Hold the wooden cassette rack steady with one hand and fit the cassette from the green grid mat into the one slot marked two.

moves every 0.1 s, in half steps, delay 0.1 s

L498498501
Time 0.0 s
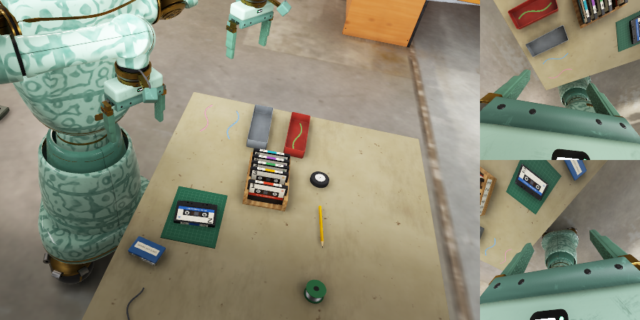C543 R461657439500600499428500430110e394608411 L519643513501600499428500430110e529605583

R508506498500506500500
R522516494500514500500
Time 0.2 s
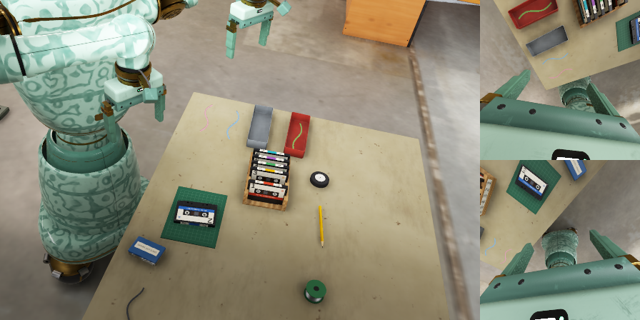C543 R461658439500600499428500431110e394608411 L519643513500600499428500430110e529605583

R535528489500524500500 L500500500
R548538484500532500500
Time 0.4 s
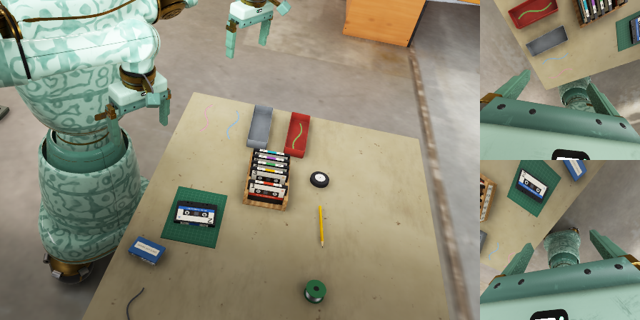C543 R464660438500600499424500435110e396609412 L519643513501600499429500430110e529604583

R555544483500536500500
R556544482500538500500
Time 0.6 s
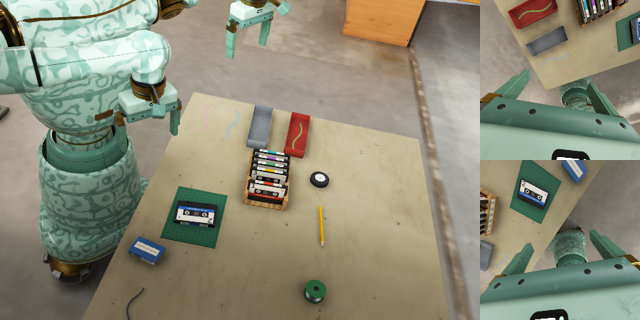C543 R469664437500600500416500446110e400612412 L519643513500600499428500430110e529604583

R556546482499538498500
R557546484499536498500
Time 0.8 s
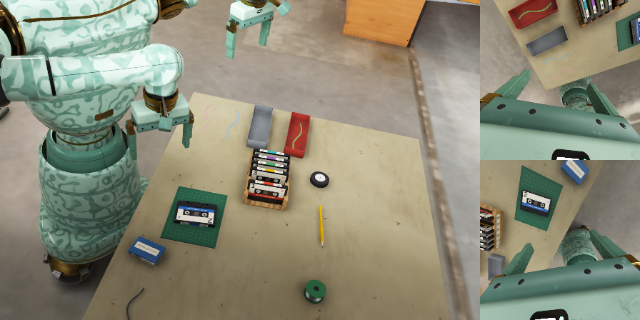C543 R475669435499600500409499458110e405615414 L519643513501600499428500430110e529604583

R556552482499536498500
R556560482499536498500
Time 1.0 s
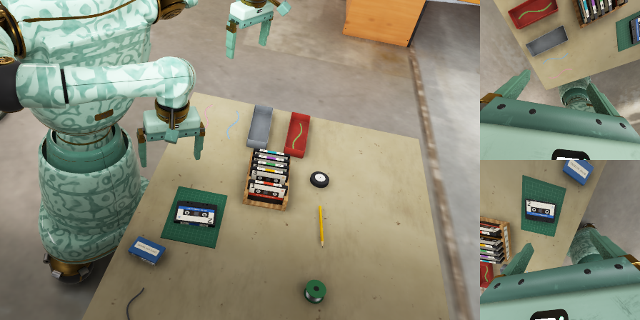C543 R482674433499600500404499471110e410618416 L519643513501600499428500430110e529604583

R555570483499536498500
R553580484499534498500
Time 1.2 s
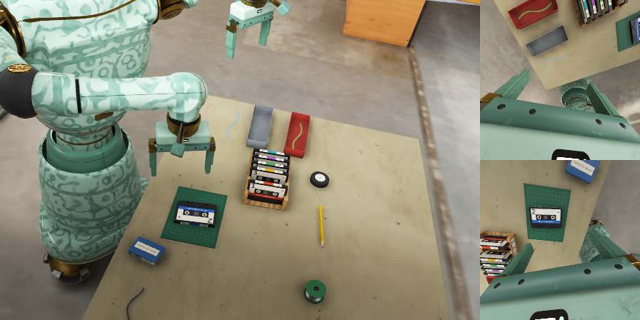C543 R488681431499600500401499484110e415623418 L519643513501600499428500430110e529604583

R545578486499528498500
R534566490499522498500
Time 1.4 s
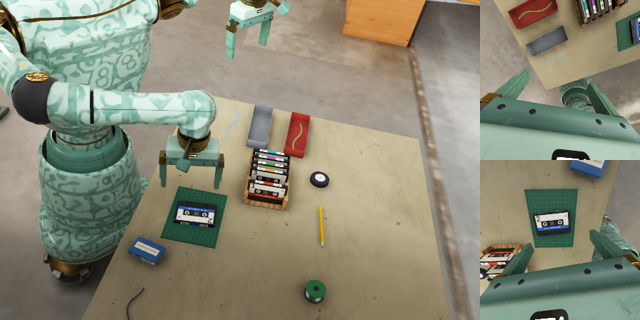C543 R493690429499600500400499496110e420628421 L519643513501600499428500430110e529604583

R521544493499514498500
R511526496499508498500
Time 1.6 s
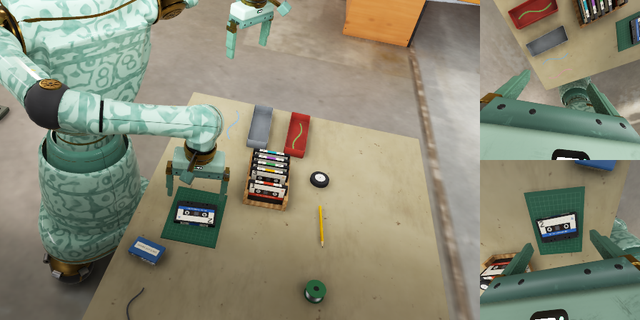C543 R496697429499600500400499503110e424633424 L519643513501600500428500430110e529604583

R506510499
R503504501
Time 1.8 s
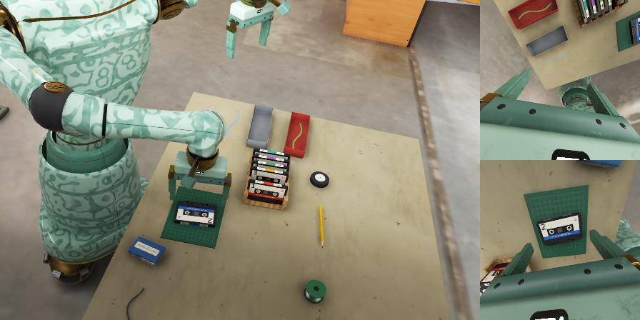C543 R497699428499600500400499505110e425635425 L519643513501600499428500430110e529604583

hold
hold
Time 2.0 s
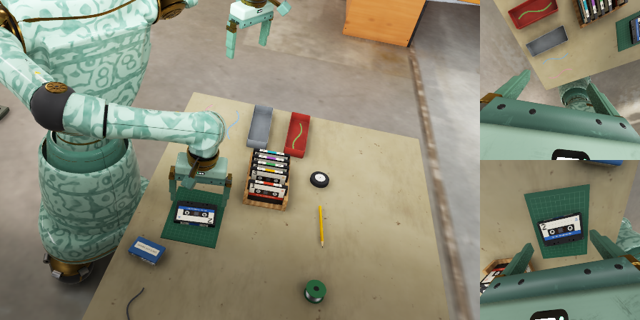C543 R497699428500600500400500505110e425636425 L519643513500600499428500430110e529604583

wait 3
R497498499
hold
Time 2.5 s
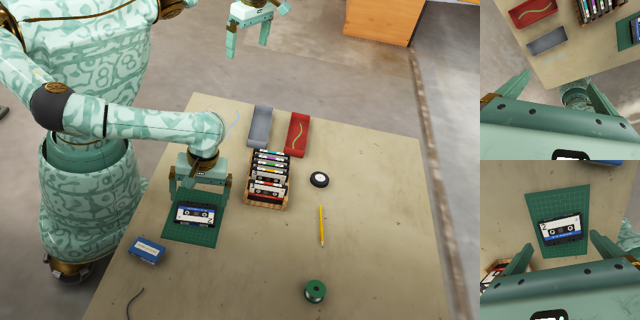C543 R497699428500600500400500505110e425636425 L519643513500600499428500430110e529605583

hold
hold
R497510502500502500500
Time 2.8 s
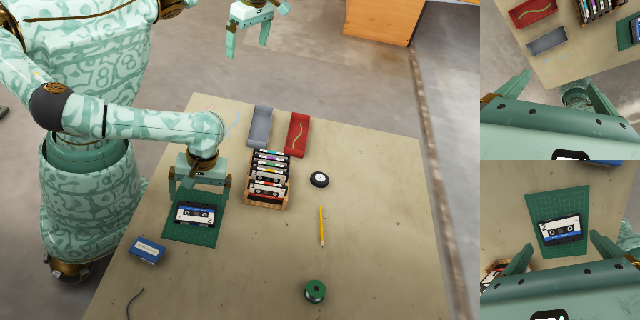C543 R497699428500600500400500505110e425636425 L519643513500600499428500430110e529605583

R492522502
R494534501
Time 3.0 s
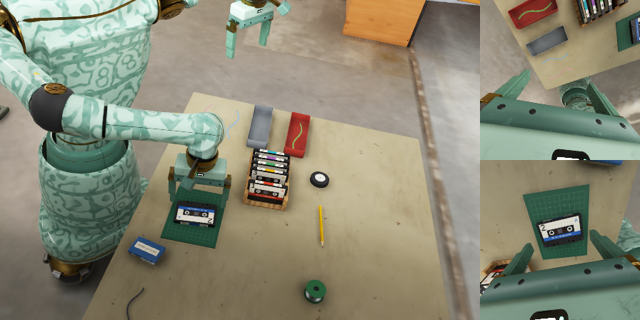C543 R497701428500600500400500506110e425636425 L519643513500600499428500430110e529604583

R496538500
R498538501
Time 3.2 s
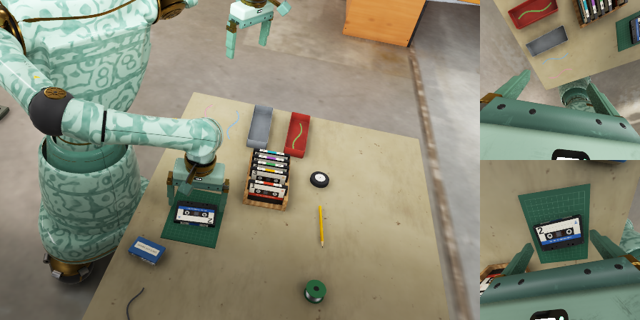C543 R496705428500600500400500506110e424638425 L519643513500600499428500430110e529605583

R498530501
R499520503
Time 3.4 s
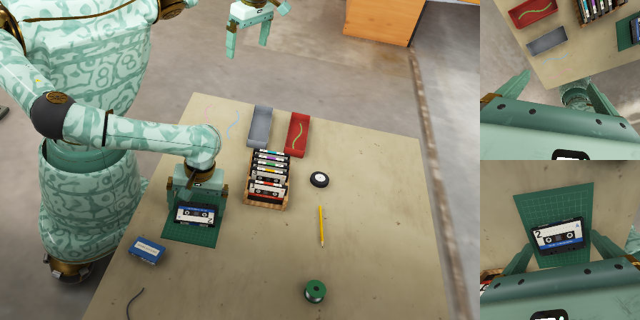C543 R496709428500600500400500506110e425641425 L519643513500600499428500430110e529605583

R500512500
hold
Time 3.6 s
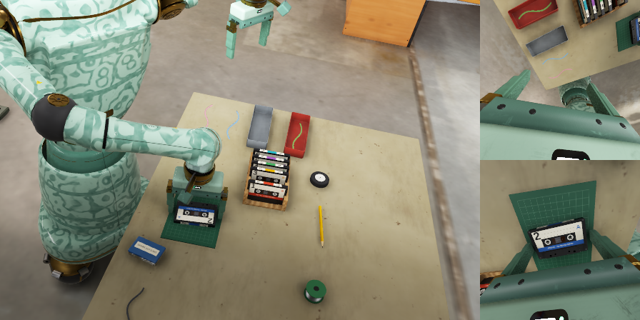C543 R496711428500600500400500506110e425642425 L519643513500600499428500430110e529605583

hold
R498498501502500499485
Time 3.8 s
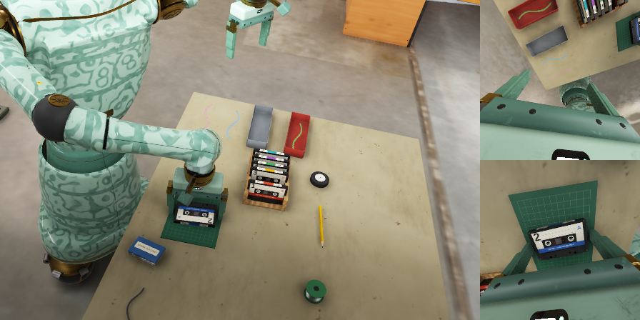C543 R496711428500600500400500506110e425643425 L519643513500600499428500430110e529605583

hold
R498498501500500500500
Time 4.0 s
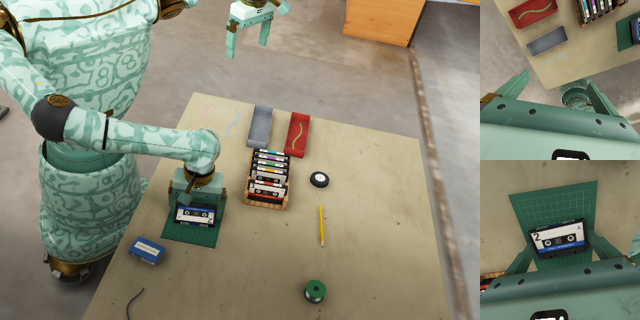C543 R496711428500600501400500506099e425643425 L519643513500600499428500430110e529605583

hold
hold
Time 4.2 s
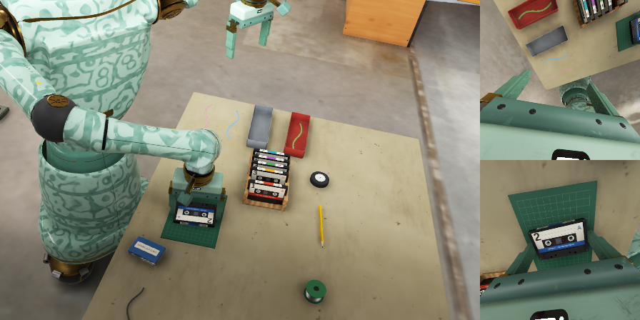C543 R496711428500600500400500506099e425643425 L519643513500600499428500430110e529605583

R500498500500500500493
R500498500500500500504
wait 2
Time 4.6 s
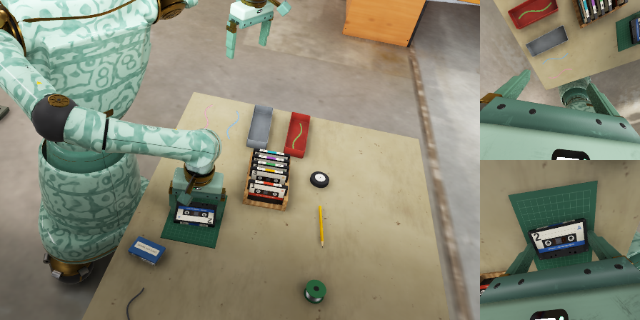C543 R496711428500600500400500506099e425643425 L519643513500600499428500430110e529605583

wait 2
R498472501495498498500 L493500483498510501500
R497448499489496497500e489472488 L485502465498520504500
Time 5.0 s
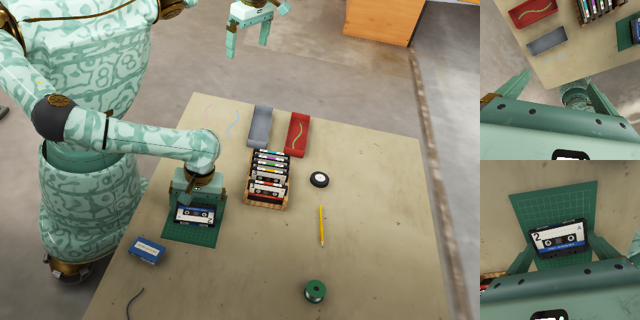C543 R496711428500600500400500506099e425643425 L519643512500600499428500431110e529605583

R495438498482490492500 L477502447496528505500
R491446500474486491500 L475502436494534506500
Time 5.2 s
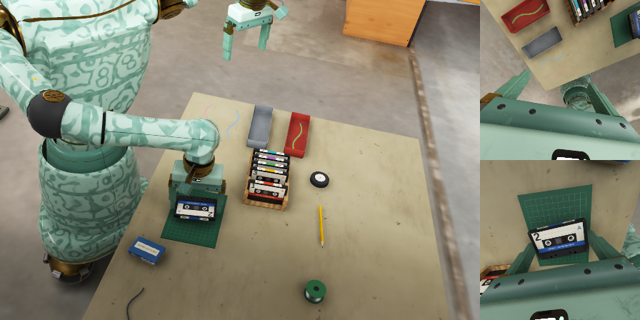C543 R496704428502600495400502504099e424640424 L517643508499600499422498437110e530604579

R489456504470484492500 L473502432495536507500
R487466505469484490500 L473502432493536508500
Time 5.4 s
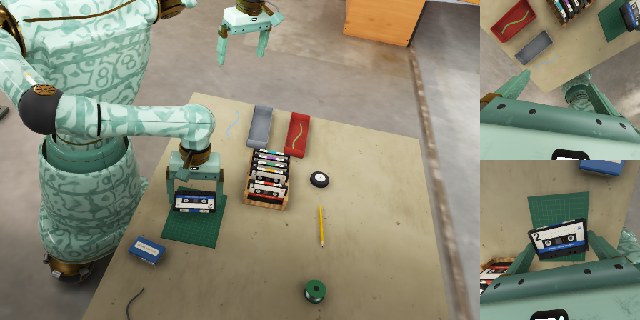C543 R495698428507599485400506497099e421635422 L515644500496600497415495448110e531603573

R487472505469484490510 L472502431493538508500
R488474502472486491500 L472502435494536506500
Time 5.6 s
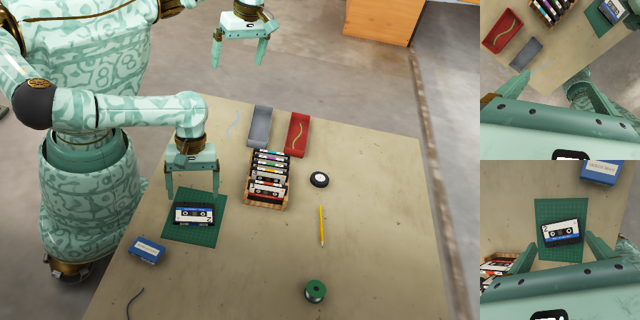C543 R494695428512596474401510490096e420631420 L512644493492600496409491460110e532603566

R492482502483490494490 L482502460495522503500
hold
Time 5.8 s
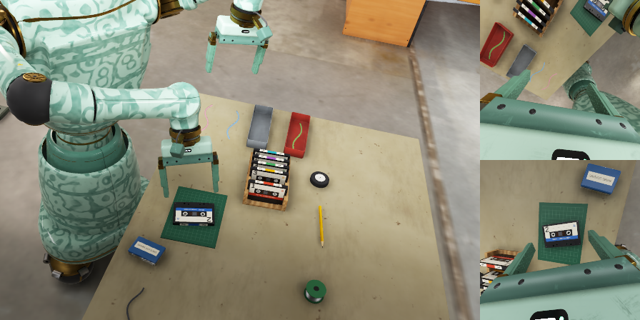C543 R493693429517592466402512484104e418628420 L509644486490599496405489472110e532604559

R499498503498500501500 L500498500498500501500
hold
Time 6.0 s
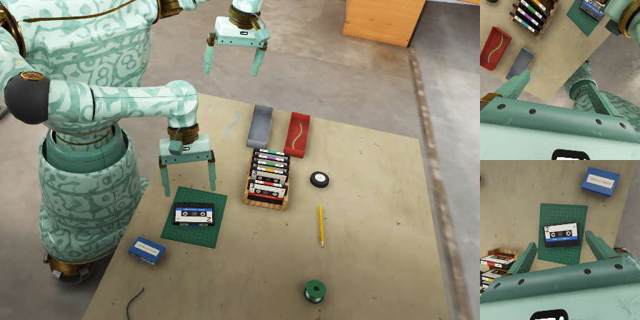C543 R493692429517592465402512483094e418627419 L509644486490599495404489473110e532604557

hold
R502506499512502505516
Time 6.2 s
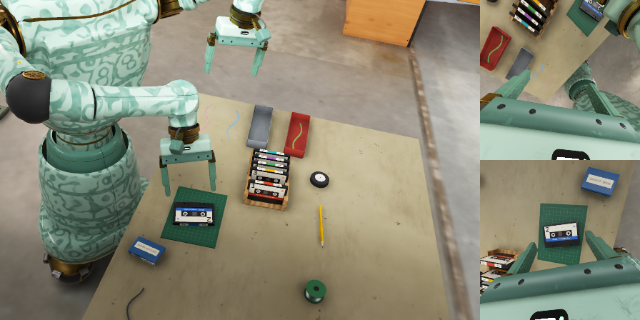C543 R493692429517592464402512484094e418627420 L509644486489599495404488473110e532604557

R508514498526504509500
R510522497532506512500
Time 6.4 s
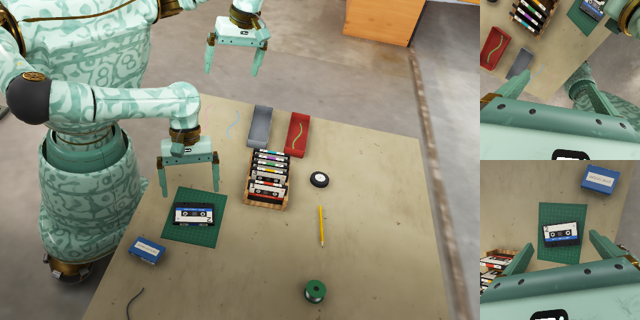C543 R493693429514594469402510485110e418628420 L509644486489599495404488473110e532604557

R510526497533506514500
R508530498533506514500
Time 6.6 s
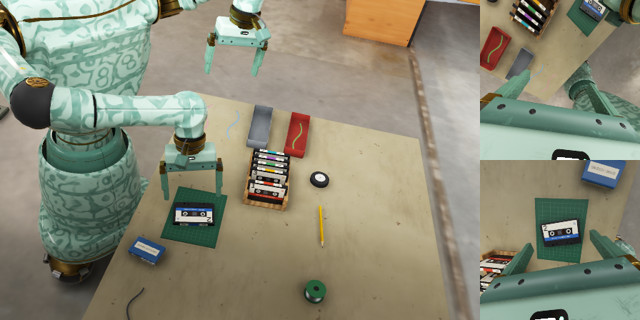C543 R494696428509598481401507489110e419630420 L509644486489599495404488473110e532604557

R506534499530506513500
R504540500521504509500
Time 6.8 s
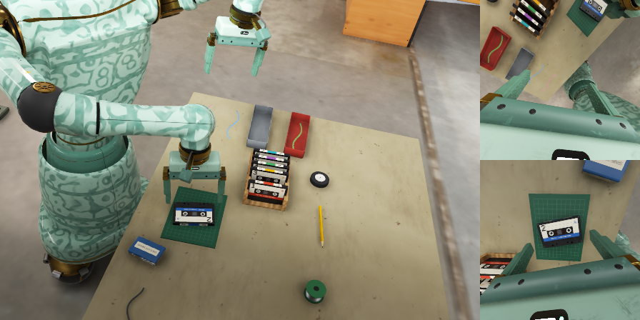C543 R495700428503600493400503491110e421634422 L509644486489599495404488473110e532604557

R503544501509504504500
R500542500503502501500
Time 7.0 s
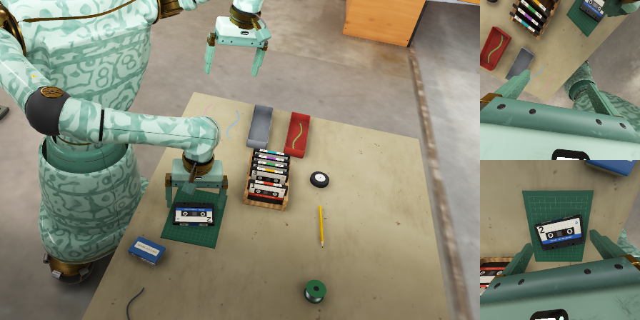C543 R495704428500600499400500493110e423637424 L509644486489599495404488473110e532604557

R498534501
R500520500
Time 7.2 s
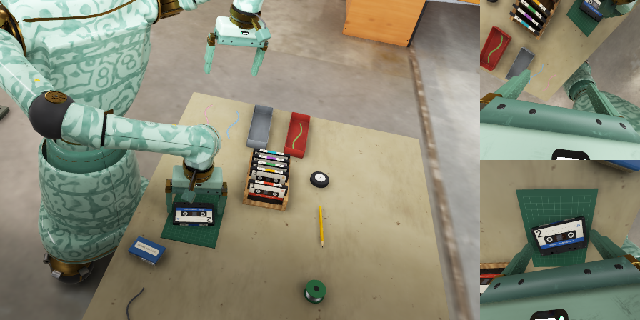C543 R495709428500600500400500494110e424640424 L509644486489599495404488473110e532604557

R498510501
hold
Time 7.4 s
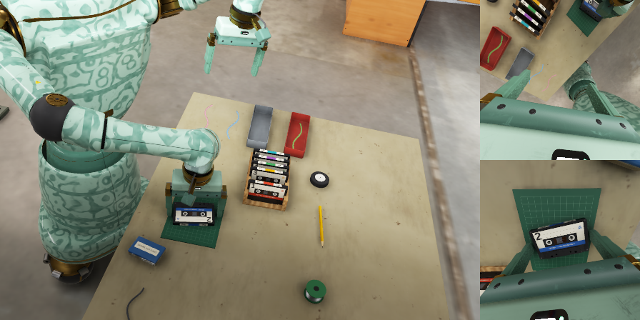C543 R495711428500600500400500494110e424642425 L509644486489599495404488473110e532604557

R500500500
hold
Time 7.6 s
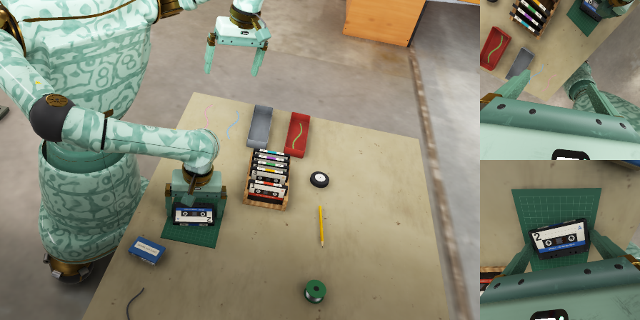C543 R495711428500600500400500494110e424642425 L509644486489599495404488473110e532604557

R501498502500500500481
R498498501
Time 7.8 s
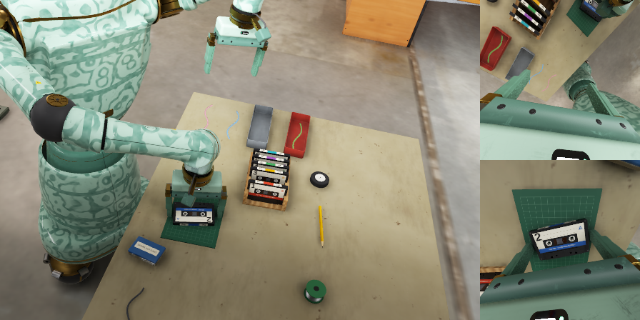C543 R496711428500600500400500494110e424642425 L509644486489599495404488473110e532604557

R498498501
hold
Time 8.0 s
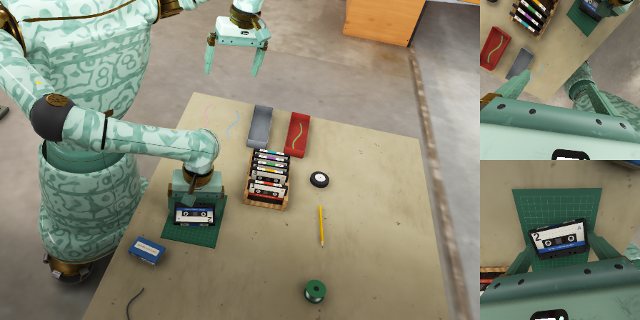C543 R495711428500600500400500494099e424642425 L509644486489599495404488473110e532604557

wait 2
R500474500496498498500 L494500490498506501500
R499448498491496496500 L489500476499514503500
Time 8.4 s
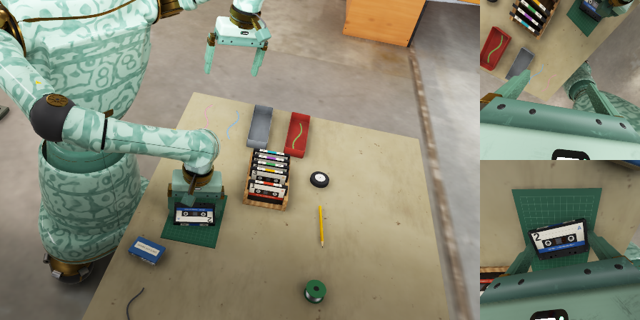C543 R495711428500600500400500494099e424642425 L509644486489599495404488473110e532604557

R495438498483492494500 L483500466498520504500
R489444501476488490500 L482502460496524505500
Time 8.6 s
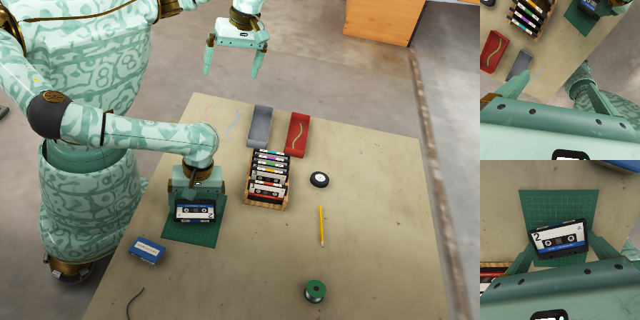C543 R496706428502600497400501492099e423639423 L508645483488599495403487478110e532604555

R489454504470486487500 L482502455496526505500
R489466504470486487500 L482502455496524505500
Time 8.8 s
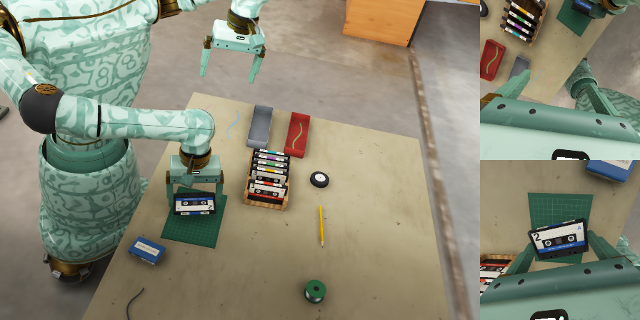C543 R495700428506599488401504487099e421634421 L506645479486599495402485486110e532605550

R489470504471486489500 L482502455496524505500
R489470504469488490500e487474494 L482500455496526505500
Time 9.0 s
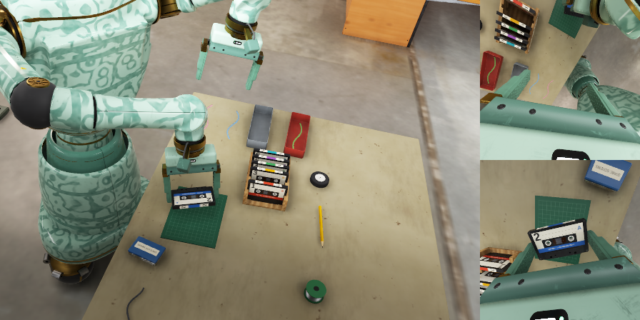C543 R494696428512597477402508481099e419630420 L505645474484599495401484496110e531606545

R487470505468488488500 L480500456496526505500
R487472505470486487500 L480502456496524505500
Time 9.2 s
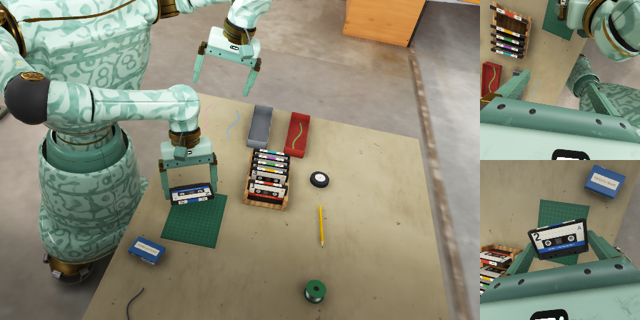C543 R493693428517593467403509476099e417627419 L503645469481598496402482505110e530607540

R490472506471486489500 L480502456496524505500
R490472506471486489500 L483502457496524505460
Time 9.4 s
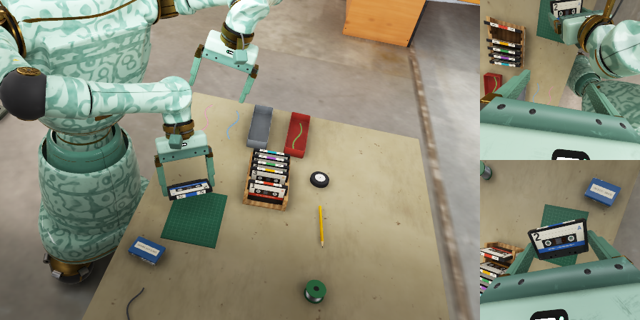C543 R491690429524587458405511470099e416624419 L501645464479598497403480515110e528608535

R489472509470486487500 L483502457495524503460
R487472510470488487500e504456516 L480502456495526503460
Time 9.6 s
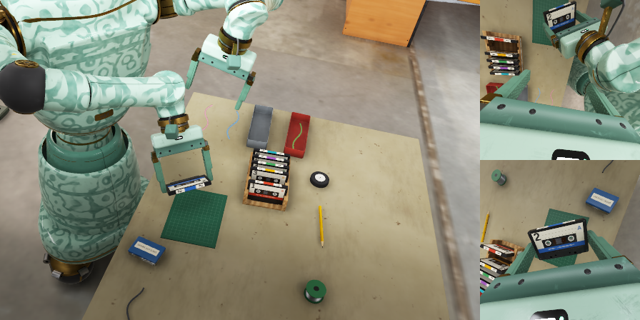C543 R490687429530581450408512463099e416620419 L499646459477597498405478524108e527610529

R486472508468488488500e509446525 L480500456496526505463
R488472507469486490500e512440533 L483500457496524505500
